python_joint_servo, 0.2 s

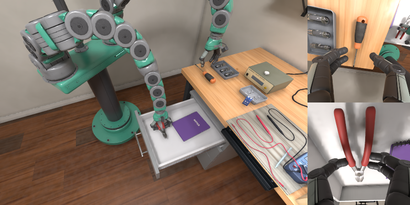R joints 1 24 -25 21 6 6 -12, 603 -37 28, 16 -13 -98, 60 80 -1, 41, tips 0 -30 130, 12 29 130, -12 26 131. L joints 1 16 5 17 -8 22 56, 695 303 360, -1 0 -100, -46 -89 0, 52, tips 0 35 146, 12 -34 146, -12 -34 146. Camera 846 -421 841, -39 50 -77, 82 57 -4
right.servo_j([0.023, 0.418, -0.432, 0.368, 0.099, 0.097, -0.206])
right.gripper.move(0.041)
right.move_thumb(0.000, -0.030, 0.130)
right.move_index(0.012, 0.029, 0.130)
right.move_middle(-0.012, 0.026, 0.131)
left.servo_j([0.024, 0.277, 0.095, 0.293, -0.144, 0.382, 0.985])
left.gripper.move(0.052)
left.move_thumb(0.000, 0.035, 0.146)
left.move_index(0.012, -0.034, 0.146)
left.move_middle(-0.012, -0.034, 0.146)

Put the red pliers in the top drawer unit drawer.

right.servo_j([0.093, 0.436, -0.472, 0.349, 0.014, 0.104, -0.107])
right.gripper.move(0.026)
right.move_thumb(0.000, -0.011, 0.122)
right.move_index(0.012, 0.012, 0.124)
right.move_middle(-0.012, 0.007, 0.122)
left.servo_j([-0.003, 0.300, 0.096, 0.275, -0.135, 0.380, 0.911])
